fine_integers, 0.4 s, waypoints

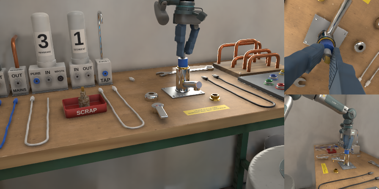R 531 167 150, -4 7 -100, -31 95 8, 16. Camera -399 479 360, 92 -16 -35, -19 -98 -3
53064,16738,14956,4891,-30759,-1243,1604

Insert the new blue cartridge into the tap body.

52988,16788,14223,4897,-30762,-1256,0
